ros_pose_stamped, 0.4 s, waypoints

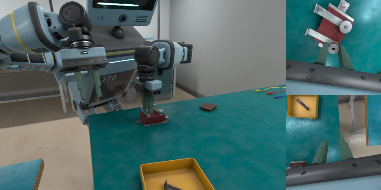R 504 -353 199, 39 -13 -91, -31 -95 0, 30. L 473 -107 67, 0 0 -100, 99 -15 0, 26. Base. Camera 913 -550 348, -68 65 -34, 69 72 -2
right_pose: {position: {x: 0.5038, y: -0.3531, z: 0.1990}, orientation: {x: 0.965, y: -0.156, z: 0.210, w: 0.032}}
right_gripper: {position: 0.0297}
left_pose: {position: {x: 0.4731, y: -0.1069, z: 0.0669}, orientation: {x: 0.758, y: 0.653, z: 0.002, w: 0.001}}
left_gripper: {position: 0.0260}
base: {forward: 0.0000, left: 0.0000, turn_left: 0.000}

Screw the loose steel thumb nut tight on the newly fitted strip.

left_pose: {position: {x: 0.4731, y: -0.1070, z: 0.0586}, orientation: {x: 0.758, y: 0.653, z: 0.001, w: 0.001}}
left_gripper: {position: 0.0170}
